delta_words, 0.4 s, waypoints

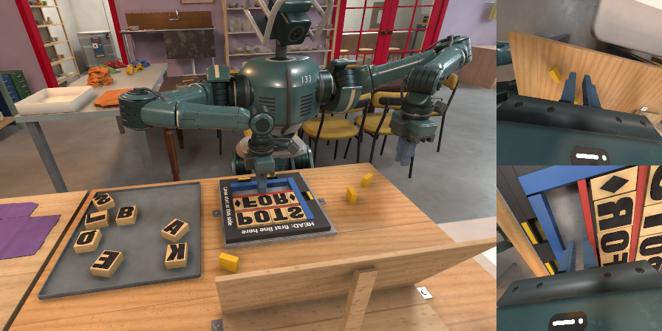R 27 452 646, 0 100 0, 15 0 -99, 14. L 408 367 654, 1 100 0, 15 0 -99, 14. Base. Camera 482, -1 50 87, 100 2 0

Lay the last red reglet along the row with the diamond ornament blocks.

R right 1 near 7 B500500500
